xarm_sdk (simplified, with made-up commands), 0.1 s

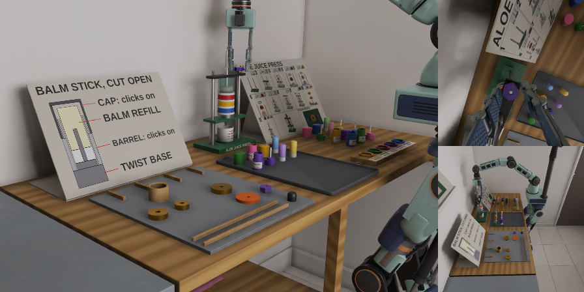R 656 135 272, 0 1 -100, -81 -59 -1, 39. Base. Camera -426 1430 441, 65 -72 -26, -74 -67 1
arm.set_servo_cartesian([656.4, 135.2, 272.4, -179.6, 0.3, -54.2])
arm.set_gripper_position(242)
base.move(0.0, 0.0, 0.0)

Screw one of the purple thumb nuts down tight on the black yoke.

arm.set_servo_cartesian([656.4, 135.2, 272.4, -179.6, -0.2, -28.2])
base.move(0.0, 0.1, 0.0)
